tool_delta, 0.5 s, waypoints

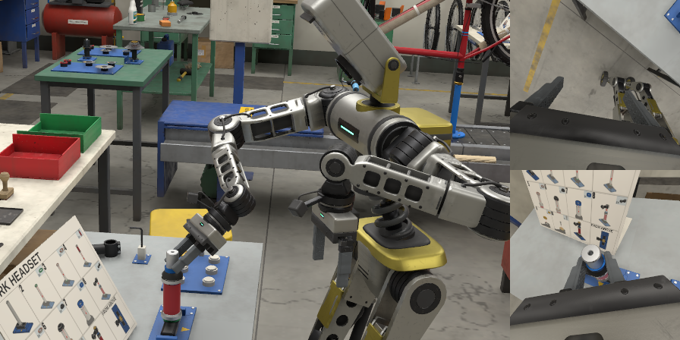R -149 767 1610, -69 64 -34, -44 0 90, 34. L 172 630 1339, 0 100 0, -29 0 96, 110. Base. Camera 1662, 1 31 95, 100 -5 0

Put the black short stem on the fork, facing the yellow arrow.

R500500500500500500517 B500500500
